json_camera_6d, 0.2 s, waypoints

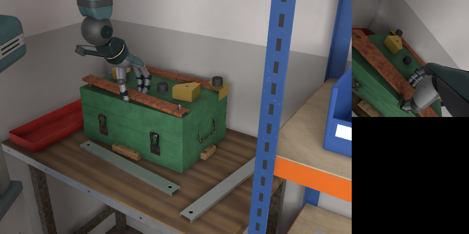R -119 -68 1107, 7 91 42, 58 -38 72, 49, tips 15 15 124, 21 79 125, 4 79 125. Base. Camera 634, -1 -89 -46
{"arm": {"position": [-0.119, -0.068, 1.107], "rotation": [-0.809, -0.190, 0.557, 0.583, -0.378, 0.719], "gripper": 0.049, "thumb": [0.015, 0.015, 0.124], "index": [0.021, 0.079, 0.125], "middle": [0.004, 0.079, 0.125]}, "base": [0.000, 0.000, 0.000]}

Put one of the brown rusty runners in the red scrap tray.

{"arm": {"position": [-0.118, -0.067, 1.107], "rotation": [-0.809, -0.191, 0.556, 0.583, -0.379, 0.719], "gripper": 0.040, "thumb": [0.015, 0.019, 0.124], "index": [0.021, 0.074, 0.125], "middle": [0.004, 0.075, 0.125]}, "base": [0.000, 0.000, 0.000]}
